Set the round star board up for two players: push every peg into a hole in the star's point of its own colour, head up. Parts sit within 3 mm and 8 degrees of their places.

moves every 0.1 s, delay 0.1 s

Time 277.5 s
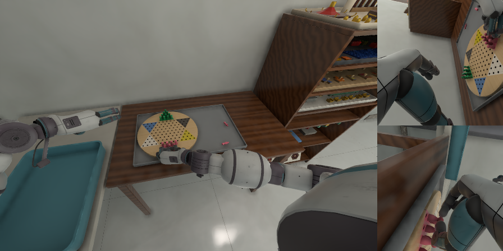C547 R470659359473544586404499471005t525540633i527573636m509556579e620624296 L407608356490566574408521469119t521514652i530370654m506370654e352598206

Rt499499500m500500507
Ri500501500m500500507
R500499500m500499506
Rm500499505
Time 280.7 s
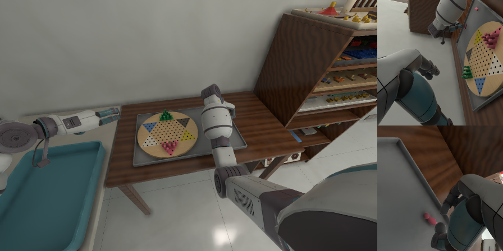C547 R563662411515594469589500545009t524538633i526579635m509554593e542642306 L407608356490566574408521469119t521514652i530370654m506370654e352598206

R500510507
R500518514
R500519511
R500515504
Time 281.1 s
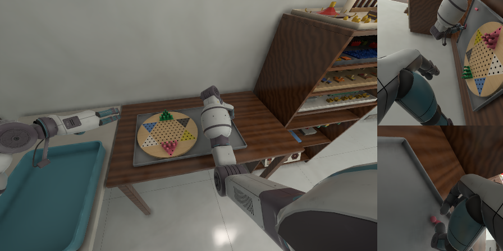C547 R563667415516594469589500545009t524538633i526579635m509554593e541641307 L407608356490566574408521469119t521514652i530370654m506370654e352598206

R500511500
R500507499
R500504500
hold
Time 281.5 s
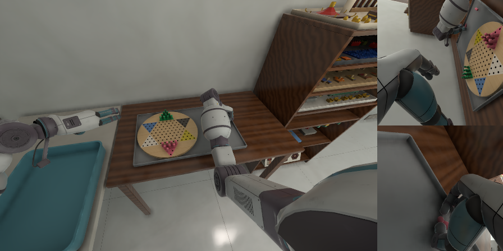C547 R563671415516594470589500545009t524538633i526579635m509554593e541641307 L406608356490566574408521469119t521514652i530370654m506370654e352598206

R499504500
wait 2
Rt500503500i500497501
Rt500504500i501496501
Rt500504500
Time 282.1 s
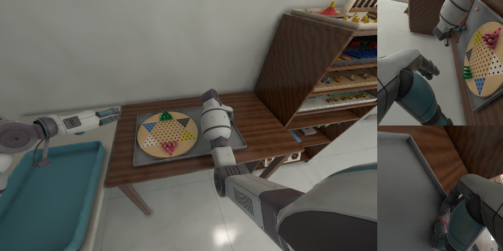C547 R563671415516594470589499545007t524539633i526578635m509554593e541641307 L407608356490566574408521469119t521514652i530370654m506370654e352598206

Rt500503500i501496501
Rt500503500i500496501
Ri500496501
Rt500503500i500499501
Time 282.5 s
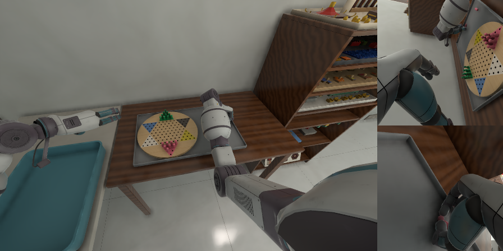C547 R563671415516594470589499545002t524542633i527574635m509554593e541641307 L407608356490566574408521469119t521514652i530370654m506370654e352598206

Rt500502498i500498499m500500499
Rt501505496i501494497m500500496
Rt501508495i502491496
R499497500m500500496
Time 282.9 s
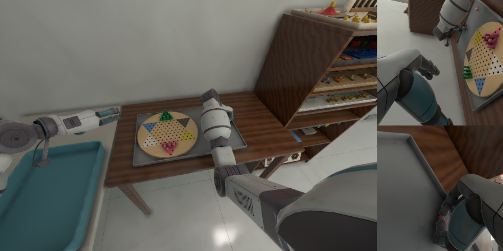C547 R563671415516594470589499545000t524544632i527572634m509554590e541641307 L407608356490566574408521469119t521514652i530370654m506370654e352598206

R499486500t501508497m500500496
R497469498501499500500t501507498i501493498m500500496
R493451494504499499500t501504499i500496499m500500496
R481448485511499497500t501503499i500497499m500500496
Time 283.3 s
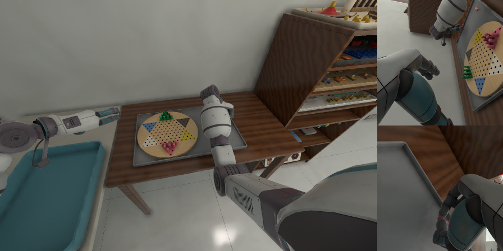C547 R562664415516594471589499546000t524544632i528572634m509554586e541641307 L407608356490566574407521469119t521514652i530370654m506370654e352598205

R464459473519498496500t501504498i500496498m500500496
R452477463525496496500t501506498i501494497m500500496e489529444
R446490459527495498500t501507497m500501497e491530434
R445499458526495502500t501508497i501492496e493527430
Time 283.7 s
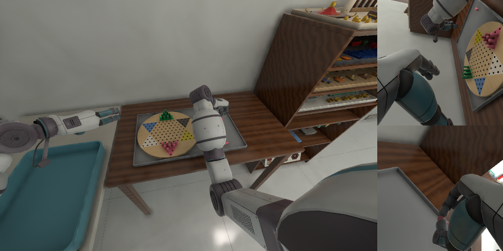C547 R546646404521598502586480547000t524544633i527572635m509554580e537648293 L407608356490566574408521469119t521514652i530370654m506370654e352598206

R446503458526494505500t501509496m500501499e511523435
R446503459526493508500e526519441
R447503459526492512500t502510496i502490495e545514454
R447503460525491515500e562508471
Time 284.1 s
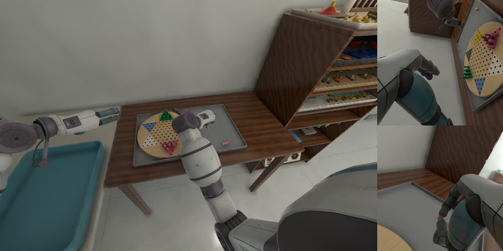C547 R522646388511590542584469545000t524545632i527571635m509556579e540658266 L407608356490566574408521469119t521514652i530370654m506370654e352598206

R448504460523489517500e570501486
R448505461521488520500e564496494
R448505461519487523500e545497483
R450506463518485527500e532498469
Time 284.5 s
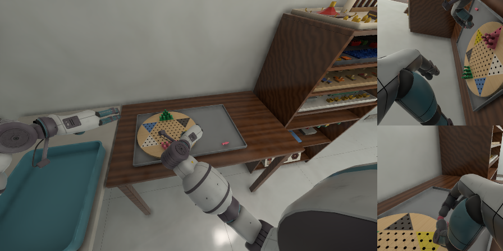C547 R498646373482570569584474547000t524545633i527571635m509556579e566659257 L406608356490566574407521469119t521514652i530370654m506370654e352598206

R453507466517482532500e533497464
R464510474514483529500e530496466
R480513484508488521500e521496473
R492512493504492513500e514497484
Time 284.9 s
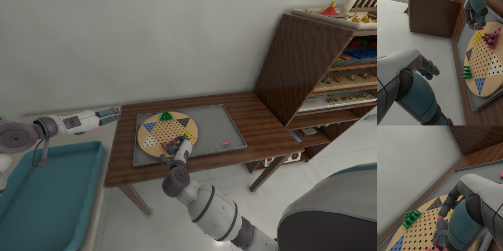C547 R480647362447542574579493561000t524545633i527571635m509556579e578659244 L407608356490566574408521469119t521514652i530370654m506370654e352598206

R498508498e509498494
Rt501506498i501494497
Rt501503499i501496498m500500499
R500501500
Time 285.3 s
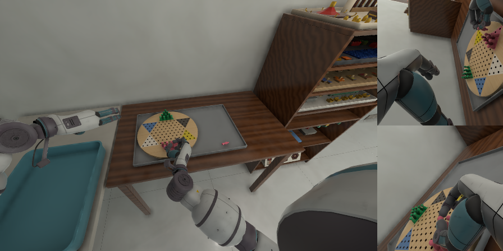C547 R478649359438533572575499566000t524545633i527571635m509556579e582658240 L407608356490566574408521469119t521514652i530370654m506370654e352598206

Rt501504498
hold
hold
R504497501499500495500
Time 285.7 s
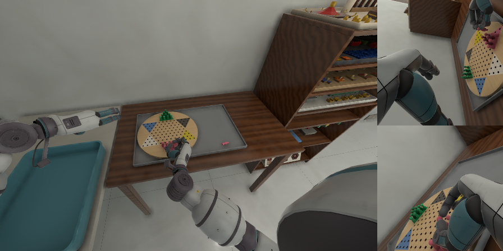C547 R477649359438533571575499566000t524544633i528571635m509556578e582658240 L407608356490566574408521469119t521514652i530370654m506370654e352598206

R510494504497499488500
R520493508493497477500e517494527
R530495512490495468500e525490540
R537496515488492463500t501505498i500495498e531485548
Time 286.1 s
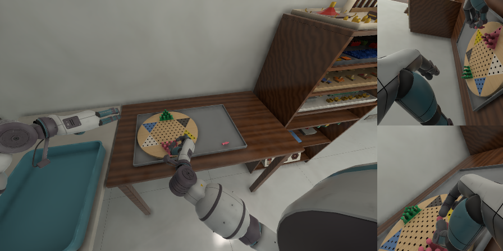C547 R484648362447552567572485568000t524544633i528571635m509556578e586657246 L407608356490566574408521469119t521514652i530370654m506370654e352598206

R541497517486491462500t501506498m500500501e533481553
R543496518485489463500t501507497i501493497e534475556
R543497518484487463500t501508496i501492496e534470556
R544498518482485464500t502509496e533466555
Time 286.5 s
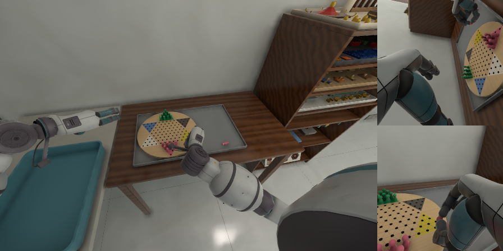C547 R500648367472582551551468580000t524544633i527571635m509556579e600649267 L406608356490566574408521469119t521514652i530370654m506370654e352598206

R543499518481484466500t502510495i502490495e532462553
R539506517481482468500e529461547
R533516515481482471500t502511495e522465538
R522534510484485478500e513479521
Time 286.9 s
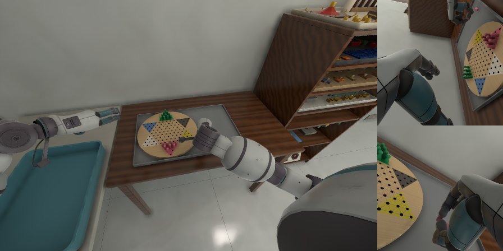C547 R522651374515597522509477597000t524544633i527571635m509556579e614633288 L406608356490566574408521469119t521514652i530370654m506370654e352598206

R511545505490490487500e505493506
R504541502495495494500e501502497
R501528500e499504494
R499515500
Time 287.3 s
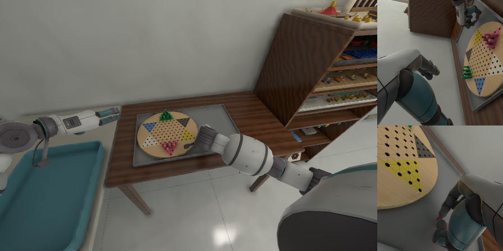C547 R528667376530595511494490599000t524544633i527571635m509556579e617628293 L407608356490566574408521469119t521514652i530370654m506370654e352598205

R499506499t502509496i502491495
R500501500t501506498i501494497m500500499
Rt501505498i501495497
hold
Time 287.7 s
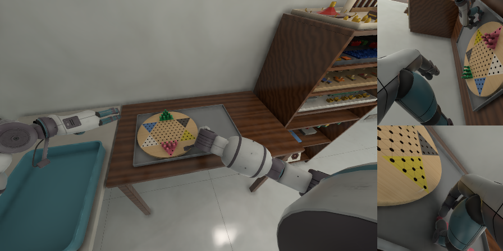C547 R527670376529595512494490599000t524544634i527571635m509556578e617629292 L407608356490566574408521469119t521514652i530370654m506370654e352598206

Rt501506497i501494497
Rt501505498i501495498
Rt500502499i500498499
R500500500t500499500i500501500
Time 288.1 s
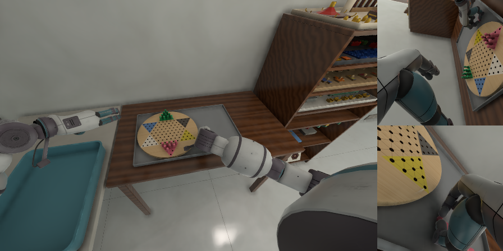C547 R527670376529595512494490599000t524544633i527571635m509556578e617629292 L407608356490566574408521469119t521514652i530370654m506370654e352598206

R500499500
R500499500500499500500t500499500i500501500
R500499500499496499500t500498500i500501500
R500500501498492498500t500497500i499503500
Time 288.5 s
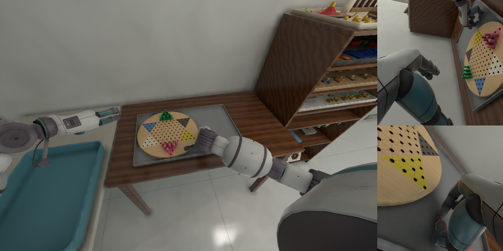C547 R527669375529595512493490599000t524543634i527572635m509556578e617629292 L407608356490566574408521469119t521514652i530370654m506370654e352598206

R499501501496486497500t500494500i499506500m500499504
R499502501494481496500i499506500m500498508
R499502501495483497500t500497500m500498509
R500504501497488498500m500499509
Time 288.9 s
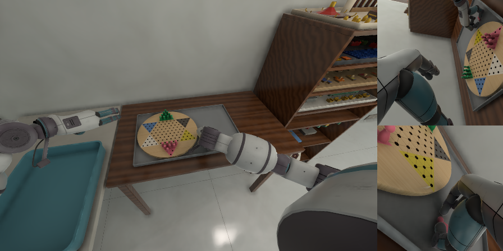C547 R527670376532594513471497596008t524538633i526578635m509554584e622623295 L407608356490566574408521469119t521514652i530370654m506370654e352598206

R500504500498494500500m500501507
hold
hold
Rm500500501
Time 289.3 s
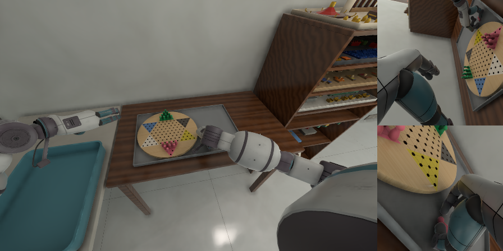C547 R527670376532594513464499593009t524537633i526579635m509554592e624620296 L407608356490566574408521469119t521514652i530370654m506370654e352598206

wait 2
Rt500504500i500497501
Rt500505500i500496501
hold
Rt500503500i501495501
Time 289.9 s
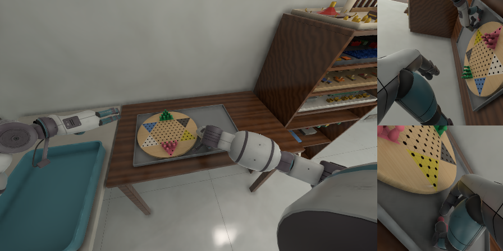C547 R527670376531594513464499593004t524541633i526576635m509554592e624620296 L407608356490566574408521469119t521514652i530370654m506370654e352598206

Rt500503500i501495500
Ri501495500
Rt500499499i499500500
Rt500502498i500497499m500500499
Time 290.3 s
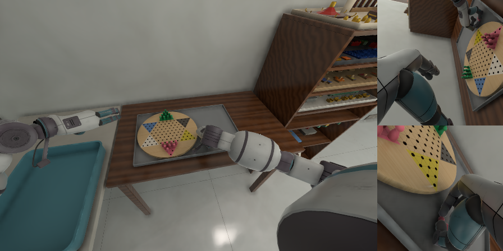C547 R527670376531594513464499593000t524543634i527572635m509554592e624620296 L407608356490566574408521469119t521514652i530370654m506370654e352598206

Rt501507496i501494497m500500496
Rt502510495i502491496
R500497500m500500496
R500488499t501509496i501491496m500500496e502494506
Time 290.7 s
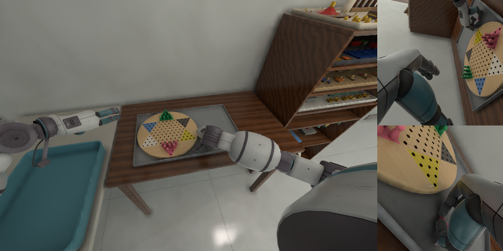C547 R527670376532594513464499593000t524544632i527571634m509554589e624620296 L407608356490566574408521469119t521514652i530370654m506370654e352598206

R499472499500501500500t501507497i501493497m500500496
R497455499501502502500t501504499i501496499m500500496
R491450497504508508500m500500496
R483456492509517518500i501495498m500500496
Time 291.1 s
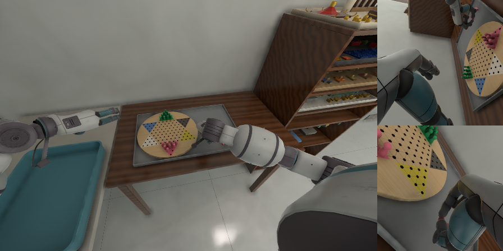C547 R526656376529595514466497594000t524544632i528571635m509554584e625617299 L407607356490566574407521469119t521514652i530370654m506370654e352598205

R474472487512523525500t501506498i501494497m500500496
R467487485513525529500t501507497i501493496m500501497e470544467
R463497484513525531500t501508497i501492496e464548458
R461501483513523532500t501509496i501491495m500501499e460549449
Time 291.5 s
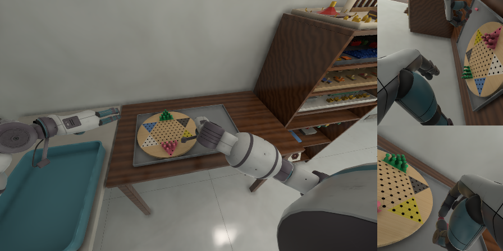C547 R513646371498597525504475597000t524544633i528571635m509555579e618629290 L407608356490566574408521469119t521514652i530370654m506370654e352598206

R461502483513521533500e457546443
R461503483513520534500t502510496i502490495e456541439
R461503483513519536500e455535436
R460504483513517537500e454529435
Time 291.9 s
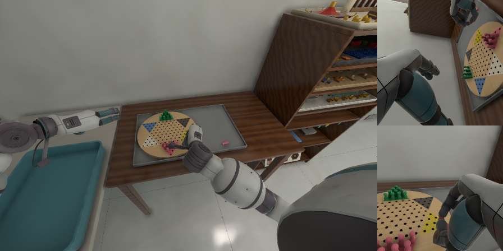C547 R497646366468584544541470586000t524544633i527571635m509556579e600648268 L407608356490566574408521469119t521514652i530370654m506370654e352598206

R464506485513514537500e457521436
R469506488512512538500e462514440
R478509491510510532500e470508452
R488513494507506521500e486503474
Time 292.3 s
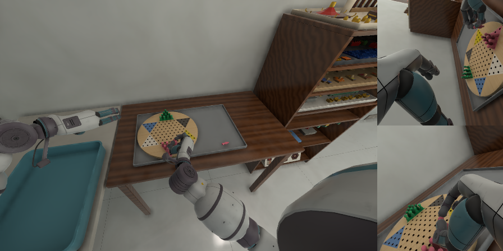C547 R480646360441545567572491569000t524544633i528571635m509556579e582658242 L407608356490566574408521469119t521514652i530370654m506370654e352598206

R495512497504503512500e500500493
R499507500t501506497i500493496
Rt501504499i500495498
hold
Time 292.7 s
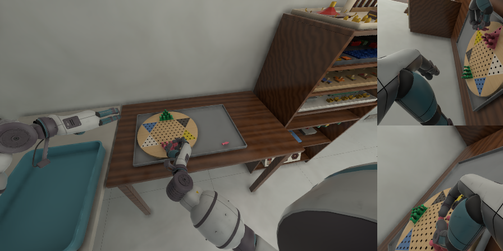C547 R477649360438532572576499566000t524544633i527571635m509556579e579658236 L406608356490566574407521469119t521514652i530370654m506370654e352598205

R499501499
Ri501495497
hold
hold
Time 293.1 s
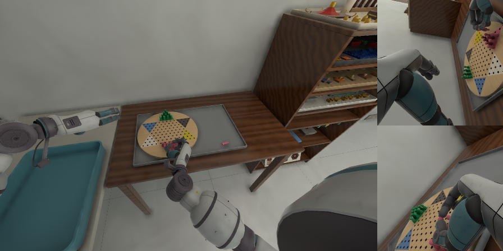C547 R477650360438532572575499566000t525544634i527571636m509556579e579658236 L407608356490566574408521469119t521514652i530370654m506370654e352598206

R504497502498499495500
R510493504496498488500
R521492508493495477500t501505498e522494529
R530494512490493467500e531490544
